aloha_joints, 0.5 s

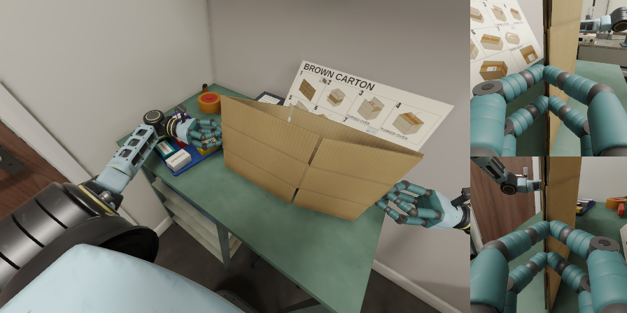R joints 46 29 -37 53 134 -99 -4, 505 -128 138, -28 96 1, 96 28 0, 0, tips 19 -4 130, 19 7 131, -19 4 131, -19 -7 131. L joints 3 42 14 78 130 -92 4, 456 328 139, 28 -96 0, -96 -28 0, 0, tips 18 1 128, 19 -9 131, -19 -6 130, -19 5 130. Torso joints 699. Base. Head 34 49. Camera 119 44 546, 55 36 -75, 55 -83 0
[0.058, 0.739, 0.249, 1.365, 2.267, -1.609, 0.067, 0.00, 0.018, 0.001, 0.128, 0.019, -0.009, 0.131, -0.019, -0.006, 0.130, -0.019, 0.005, 0.130, 0.800, 0.513, -0.644, 0.918, 2.347, -1.736, -0.078, 0.00, 0.019, -0.004, 0.130, 0.019, 0.007, 0.131, -0.019, 0.004, 0.131, -0.019, -0.007, 0.131, 0.699, 0.000, 0.000, 0.000, 0.585, 0.848]

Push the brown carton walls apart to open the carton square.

[0.057, 0.737, 0.246, 1.376, 2.263, -1.602, 0.070, 0.00, 0.018, -0.008, 0.125, 0.019, 0.012, 0.121, -0.019, 0.013, 0.121, -0.019, -0.012, 0.120, 0.794, 0.515, -0.645, 0.939, 2.345, -1.721, -0.070, 0.00, 0.019, 0.007, 0.125, 0.019, -0.012, 0.121, -0.019, -0.015, 0.120, -0.019, 0.012, 0.121, 0.699, 0.000, 0.000, 0.000, 0.585, 0.848]
